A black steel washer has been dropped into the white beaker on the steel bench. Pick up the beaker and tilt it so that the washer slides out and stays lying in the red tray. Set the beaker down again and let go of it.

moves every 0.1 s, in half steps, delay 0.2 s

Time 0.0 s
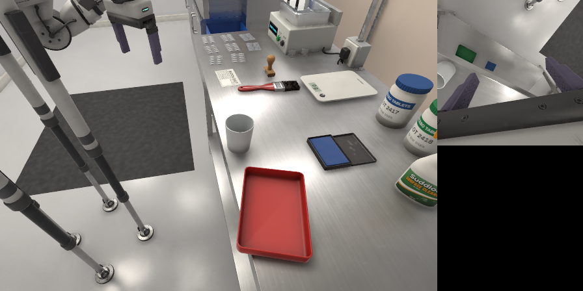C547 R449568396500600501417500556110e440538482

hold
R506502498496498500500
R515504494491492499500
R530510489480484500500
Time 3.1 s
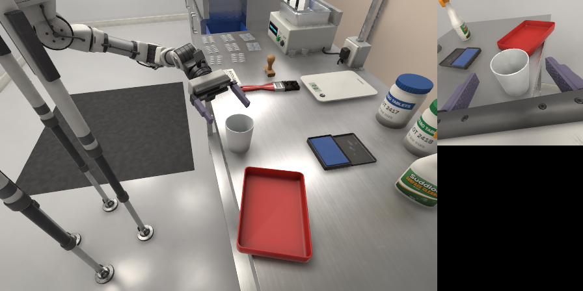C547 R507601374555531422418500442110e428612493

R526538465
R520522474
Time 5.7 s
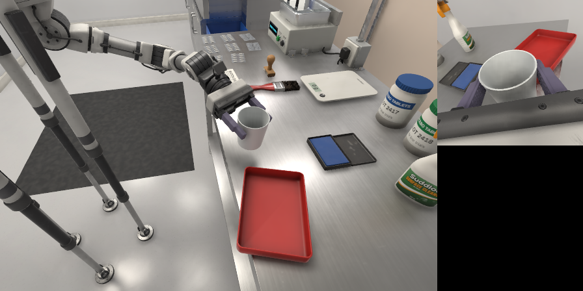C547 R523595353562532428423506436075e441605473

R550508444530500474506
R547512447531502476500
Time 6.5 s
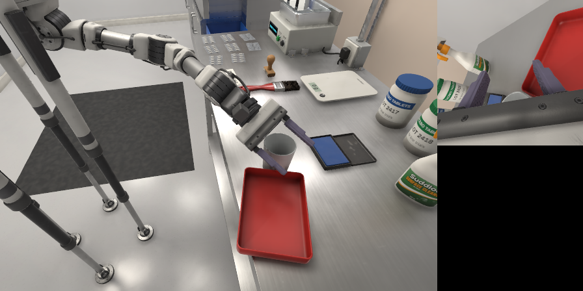C547 R542596332571536440432554451072e450585444

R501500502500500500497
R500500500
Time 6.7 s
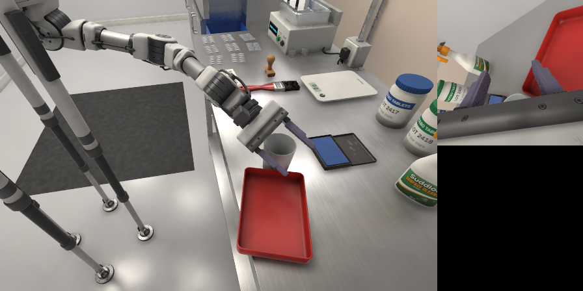C547 R542597331571536440432554451069e450585443

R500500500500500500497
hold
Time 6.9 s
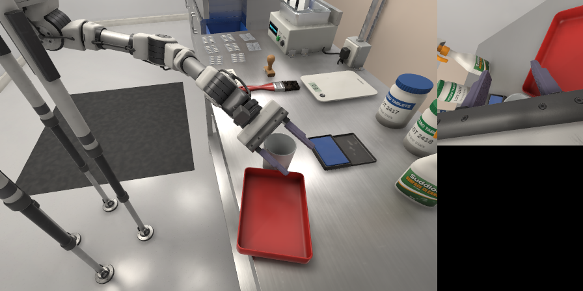C547 R542597331571536440432554451066e451585443

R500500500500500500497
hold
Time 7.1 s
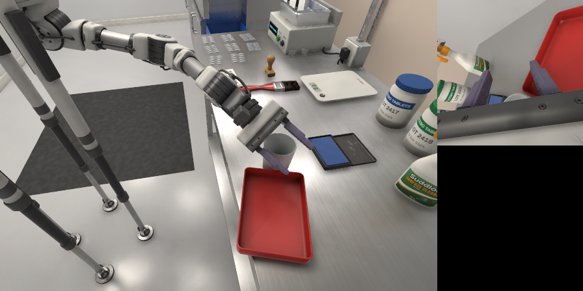C547 R542597331571536440432554451063e451585443

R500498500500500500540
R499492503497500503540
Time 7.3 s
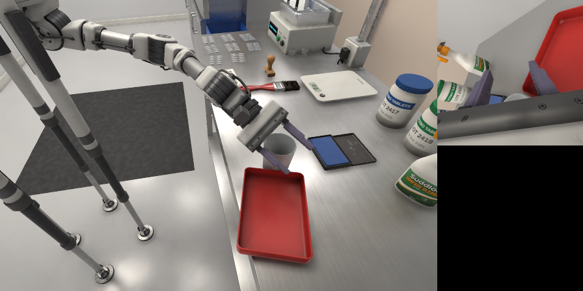C547 R542597331571536440432554451060e451585443

R494480507492500508540
R486470523484502513540
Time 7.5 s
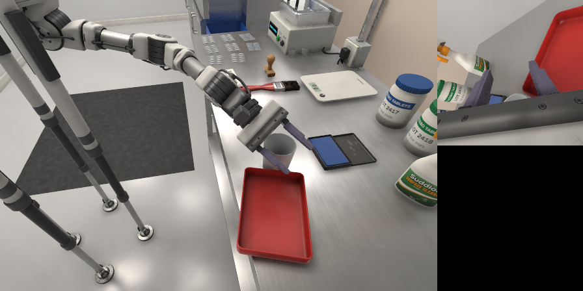C547 R542596331571536440431554451060e451585443

R475464543477502518536
R466470564476502521500
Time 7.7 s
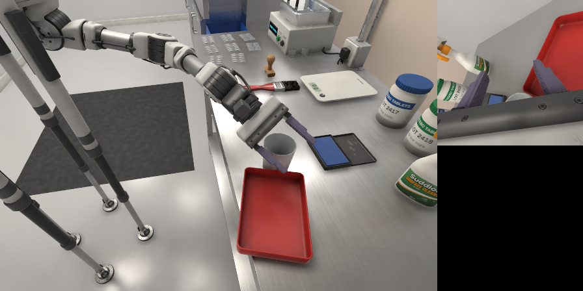C547 R541595332570537439430551450074e451584444

R460482575476502521500
R456494581476502521500
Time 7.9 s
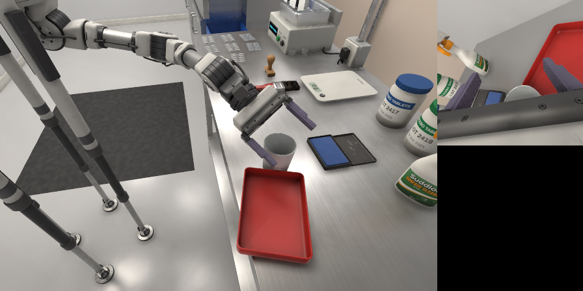C547 R539591336568536436427542447103e451585450

R456504581476502521500
R459516574474502522500
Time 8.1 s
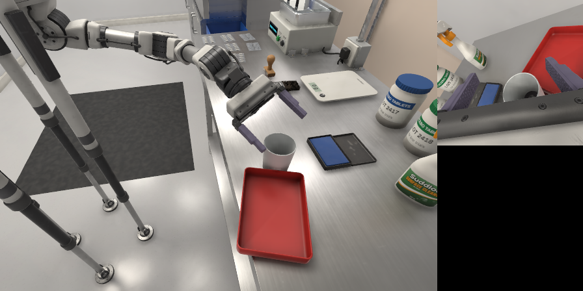C547 R533589346564535432423529443110e449588459

R464526563475502523500
R476530541480502519500
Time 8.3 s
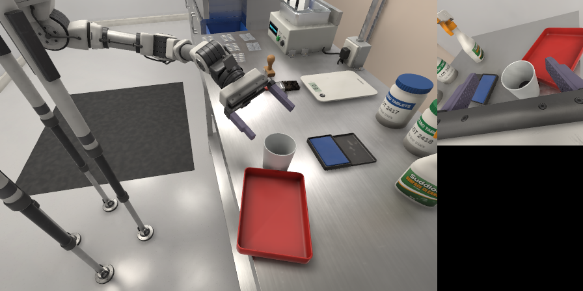C547 R529589355561534428421518442110e446593469

R490526517484502513500
R503524497492502508500
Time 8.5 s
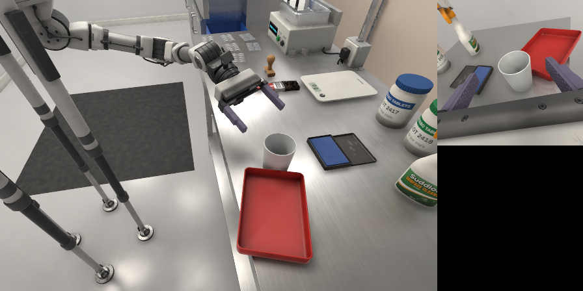C547 R525592361558532425420507441110e443599476

R512524482
R525532466
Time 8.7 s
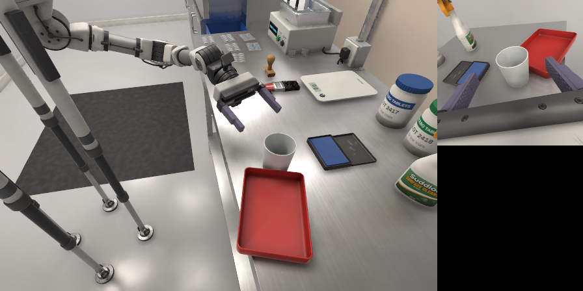C547 R525595362556531423419500441110e440603478

R534544453
R540550446
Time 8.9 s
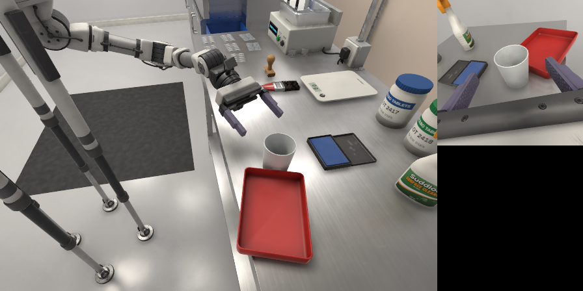C547 R526598360556531423419500442110e441603476

R538546447500500500470
R533536456
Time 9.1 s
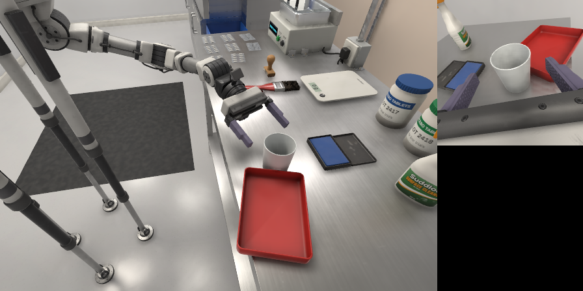C547 R530603354555531423419500442110e442603471

R526524465
R519514477
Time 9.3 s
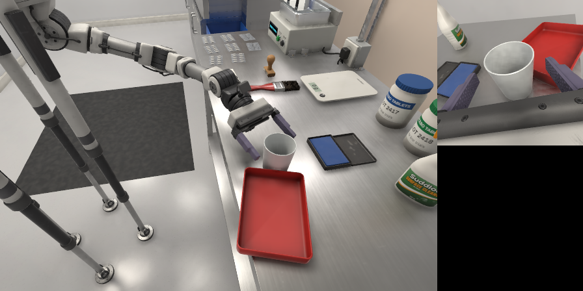C547 R534608349555531423419500442110e444603465

R510508487
R505504496
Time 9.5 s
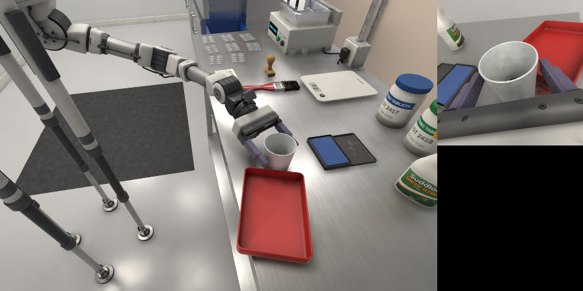C547 R537610345555531423419500442084e445602460

hold
hold
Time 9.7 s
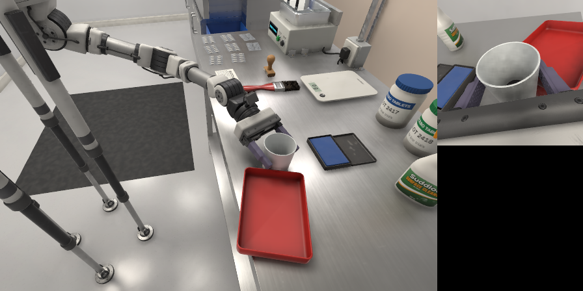C547 R538610344555531423419500442080e445602458

hold
R500500500500500500497
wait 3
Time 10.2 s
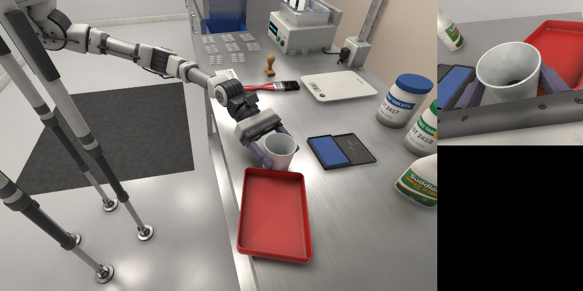C547 R538610344555531423419500442080e445602458

R500500500500500500497
hold
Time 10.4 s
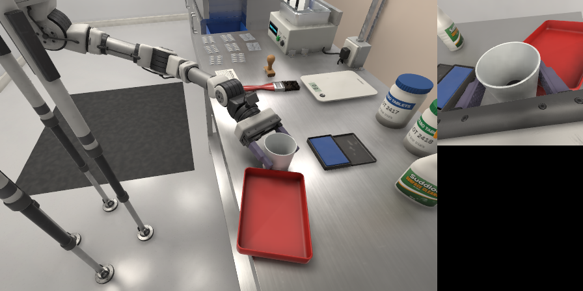C547 R538610344555531423419500442077e445602458

R500500500500500500497
hold
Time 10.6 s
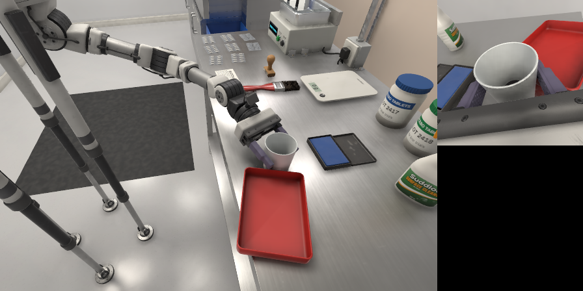C547 R538610344555531423419500442074e445602458

R500500500500500500497
hold
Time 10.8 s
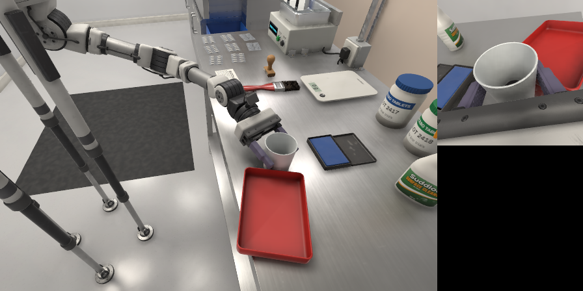C547 R538610344555531423419500442072e445602458

R500494500500500500497
R500482500
R501460497500498500497
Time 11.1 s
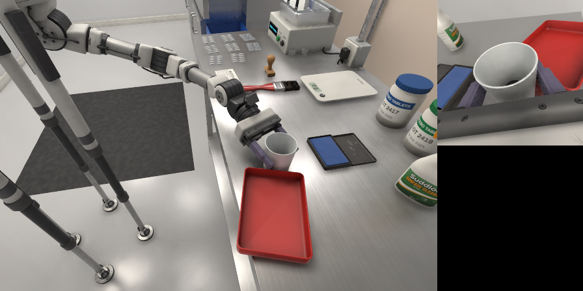C547 R538610344555531423419500442072e445602458

R504438494500496500500
R507432482503492497500
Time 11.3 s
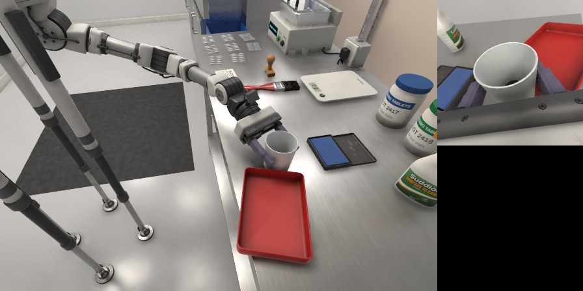C547 R538608344555531423419500442072e446601458

R516442467509488490500
R520462459517488484500
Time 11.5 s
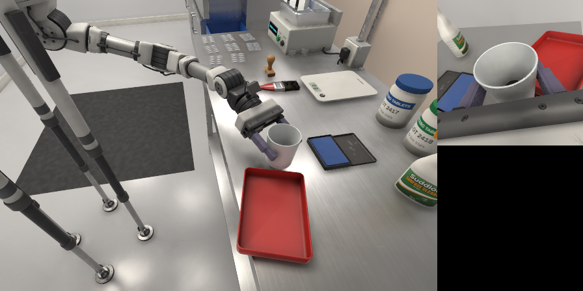C547 R538601343557531424420500440072e447598457

R519484462524492479500
R516498467527496478500
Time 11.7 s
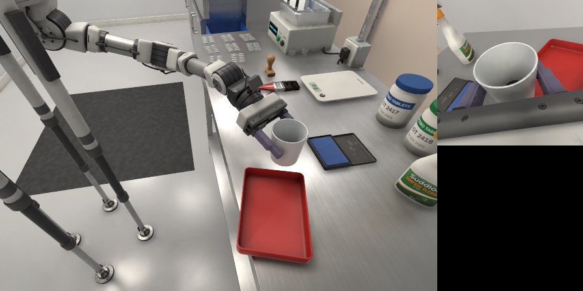C547 R540595339562532428423506437072e448595453

R514506472529500477500
R512508473529504477500
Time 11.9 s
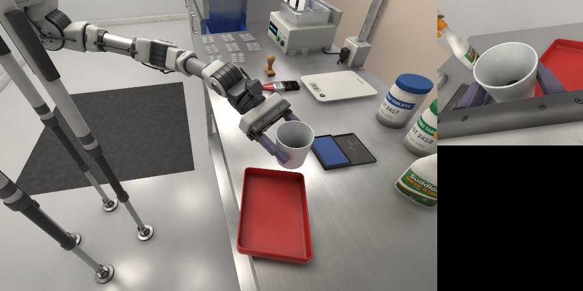C547 R542594335566533433425518436072e449591448

R511508476529504477500
R511508476528506479500
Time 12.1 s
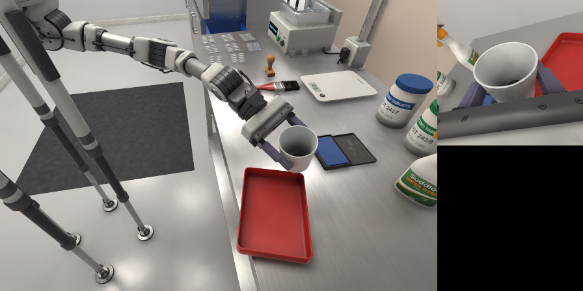C547 R544595332569535436427531439072e450588444

R510508478528508479500
R509506479528508479500
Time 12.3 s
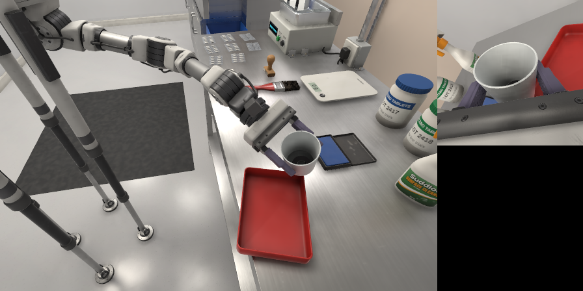C547 R545595330570535438429541443072e450586440

R507506482530508479500
R506506482528510479500
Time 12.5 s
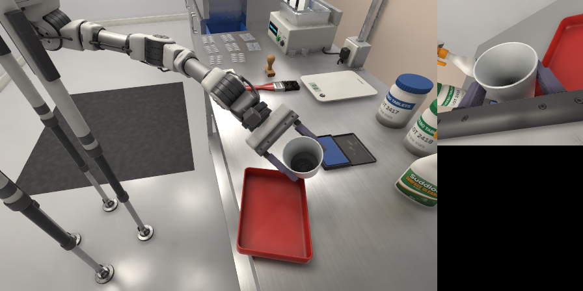C547 R546596328571536439431552450072e450583436

R505506487526512480500
R504504490521510483500
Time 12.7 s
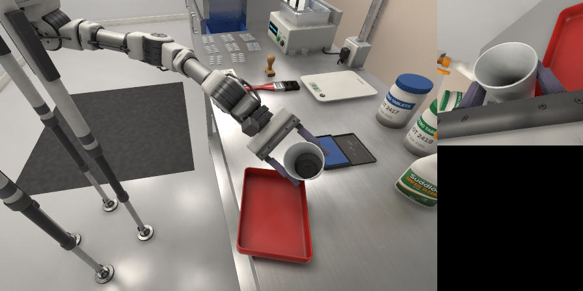C547 R547597325572537442435565460072e450580433

R502504495514506487500
R500504496508504494500
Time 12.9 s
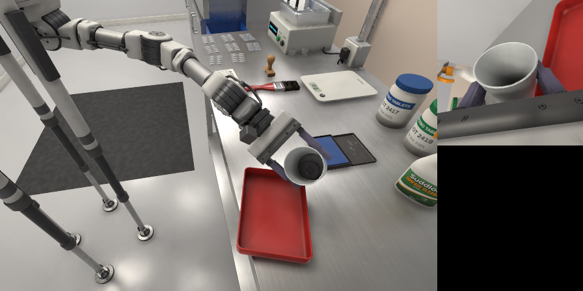C547 R547597324572538442438572470072e450579431

hold
R500498500
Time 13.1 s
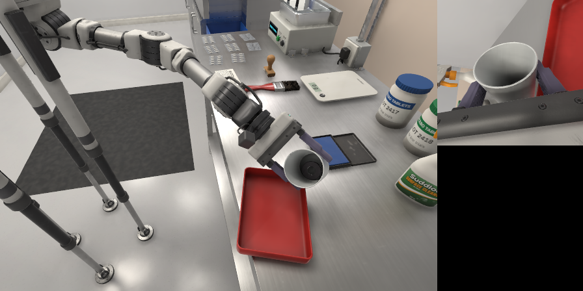C547 R547598324573537442440576474072e450578430

hold
hold
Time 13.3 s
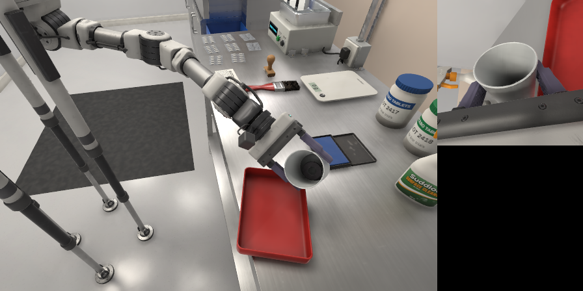C547 R547598323572538442440576475072e450577429

R500500500506504493500
R499502498514508487500
R500504496523512482500
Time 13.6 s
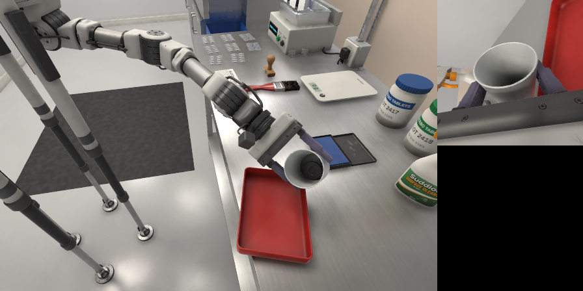C547 R548598323572538442440576475072e450577430

R499506492526514480500
R499510492527514478500
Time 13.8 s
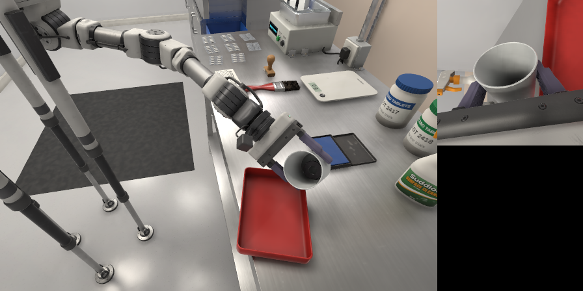C547 R548598323572537442443580480072e450577430

R497510493527514478500
R497512493529514477500
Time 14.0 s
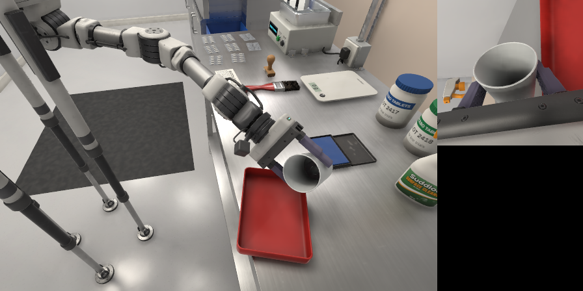C547 R547599322572538442450586494072e450575429

R497512493527514478500
R495510493526512480500
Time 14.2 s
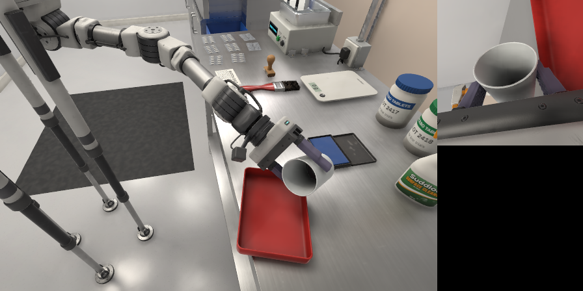C547 R547600322572537442458590505072e450574428

R495506493523512482500
R494506492521512483500
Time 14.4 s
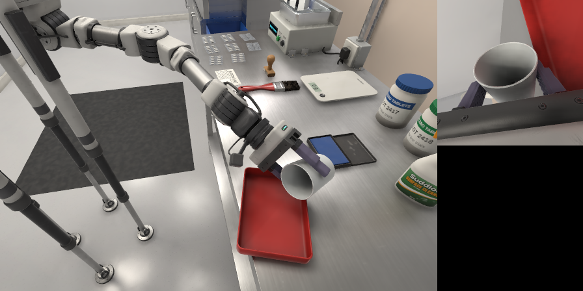C547 R547601321572537442464592514072e449573427

R495506493522510484500
R495504493522510484500
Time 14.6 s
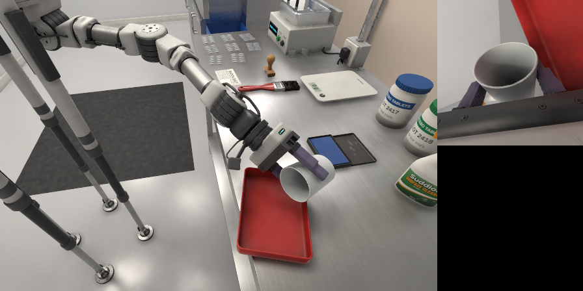C547 R546602320572537442473593526072e449572426

R493500494521512483500e500480496
R493500494521512483500
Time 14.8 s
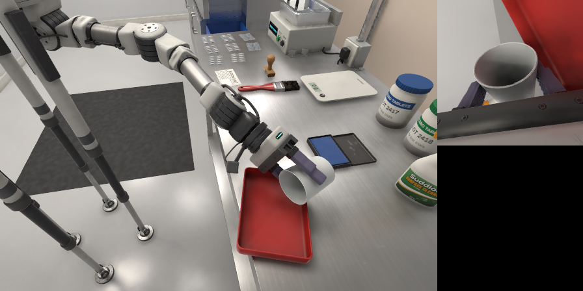C547 R546602319572538442479592534072e449571426

R493500494521512483500
R492500492525512481500
